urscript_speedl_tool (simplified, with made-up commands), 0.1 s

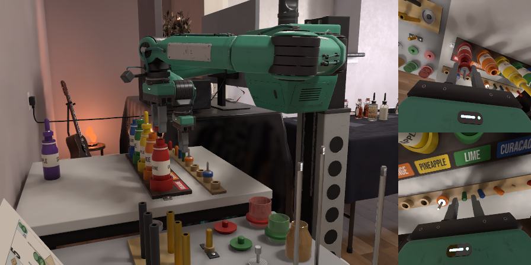R -61 309 1258, 0 100 1, -34 0 94, 32. L -112 179 973, 0 100 1, -49 0 87, 30. Base. Camera 368, 0 20 98, 100 1 0

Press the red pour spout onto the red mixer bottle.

right: speedl(in_tool([0.004, 0.002, 0.080, 0.00, 0.00, 0.00]), a=5)
right: rq_move(185)
left: speedl(in_tool([0.001, 0.000, 0.063, 0.00, 0.00, 0.00]), a=5)
left: rq_move(255)
set_base([0.000, 0.000, 0.00])
